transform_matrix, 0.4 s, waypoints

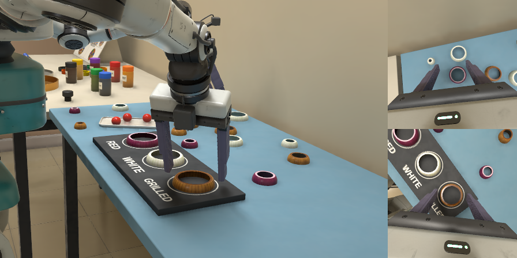R 329 -324 47, 28 22 -93, 61 -79 0, 93. L 696 81 75, 48 -10 -87, -21 -98 0, 85. Camera -146 -954 361, 57 77 -29, 81 -58 5
right matrix: 0.740 0.610 0.284 0.329 0.569 -0.792 0.219 -0.324 0.359 -0.001 -0.933 0.047; gripper: 0.093
left matrix: 0.854 -0.209 0.476 0.696 -0.184 -0.978 -0.100 0.081 0.486 -0.002 -0.874 0.075; gripper: 0.085

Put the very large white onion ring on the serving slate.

right matrix: 0.927 0.313 0.207 0.337 0.305 -0.950 0.070 -0.352 0.219 -0.002 -0.976 0.069
left matrix: 0.806 -0.255 0.535 0.746 -0.213 -0.967 -0.141 0.042 0.553 0.000 -0.833 0.044
